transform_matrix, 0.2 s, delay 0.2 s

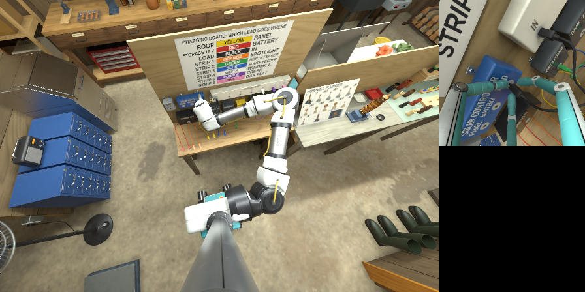R 681 -50 249, 73 -2 -69, -69 1 -73, 21, tips 0 -13 198, 16 9 200, -17 9 199. Base. Camera 38 -21 1048, 37 -9 -93, -24 -97 0
matrix: -0.022 -0.686 0.727 0.681 -1.000 0.007 -0.024 -0.050 0.011 -0.728 -0.686 0.249; gripper: 0.021; thumb: 0.000 -0.013 0.198; index: 0.016 0.009 0.200; middle: -0.017 0.009 0.199
base: 0.000 0.000 0.000

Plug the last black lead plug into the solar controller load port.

matrix: -0.022 -0.683 0.730 0.680 -1.000 0.008 -0.024 -0.051 0.011 -0.730 -0.683 0.252; gripper: 0.033; thumb: 0.000 -0.031 0.202; index: 0.017 0.009 0.200; middle: -0.017 0.010 0.200
